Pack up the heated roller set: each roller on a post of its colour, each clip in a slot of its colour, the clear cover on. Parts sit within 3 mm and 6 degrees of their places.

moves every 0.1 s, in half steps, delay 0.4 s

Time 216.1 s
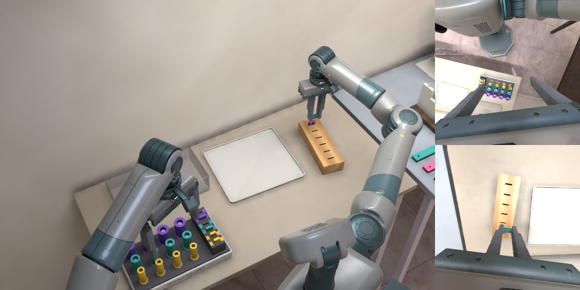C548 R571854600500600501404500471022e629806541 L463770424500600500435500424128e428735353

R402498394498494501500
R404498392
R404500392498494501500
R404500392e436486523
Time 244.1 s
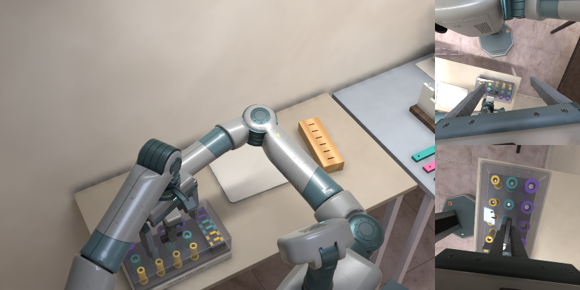C548 R449860482500600500454500589015e519790530 L463770423500600500435500424128e428734353

R502502499500500500534
hold
hold
hold
R502484499
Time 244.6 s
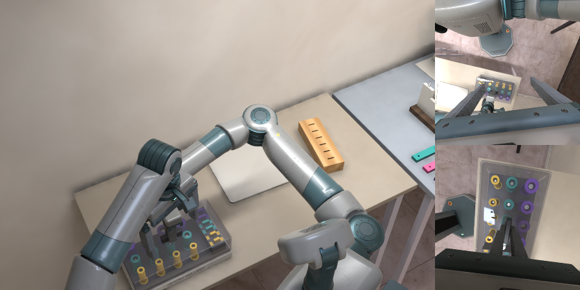C548 R449860482500600500454500589015e519789530 L463770423500600500435500424128e428734353

R502456501
R502422501
R502390501
R502380499
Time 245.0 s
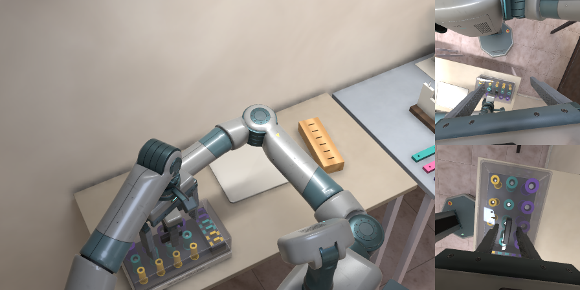C548 R449861482500600500454500589049e519789530 L463770423500600500435500424128e428734353

R502384499
R504408499
R502434499
R502460499
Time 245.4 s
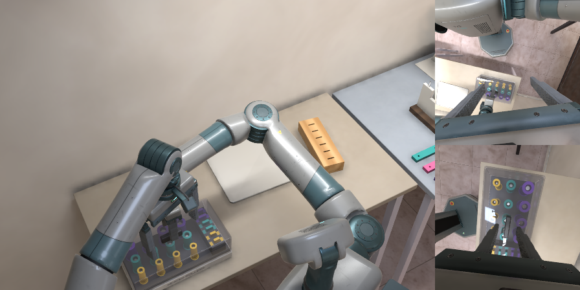C548 R449847482500600500454500589049e520781528 L463770423500600500435500424128e428734353

R502480499
hold
hold
hold
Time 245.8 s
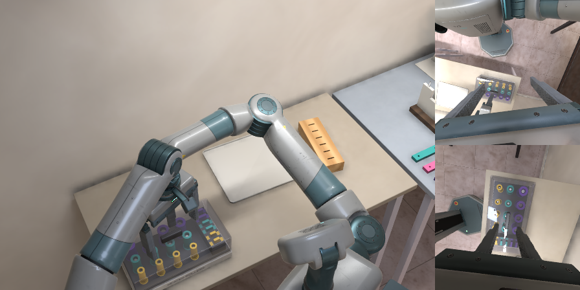C548 R449832482500600500454500589049e521775526 L463770423500600500435500424128e428734353

hold
hold
hold
hold
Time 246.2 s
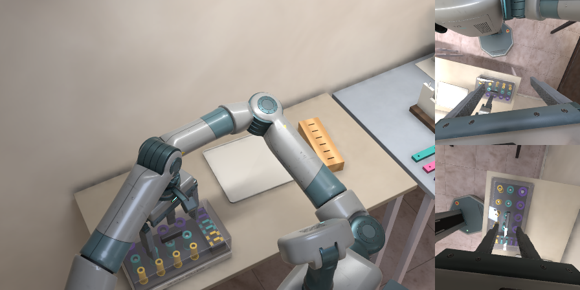C548 R449831482500600500454500589049e521774526 L463770423500600500435500424128e428734353

hold
hold
hold
hold
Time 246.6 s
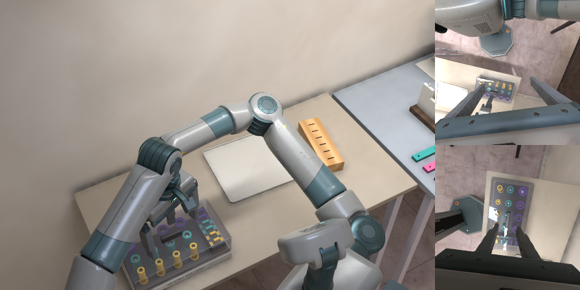C548 R449831482500600500454500589049e521774526 L463770423500600500435500424128e428734353

hold
hold
hold
hold
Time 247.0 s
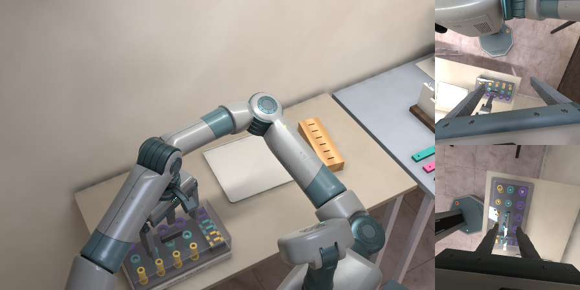C548 R449831482500600500454500589049e521774526 L463770423500600500435500424128e428734353

done
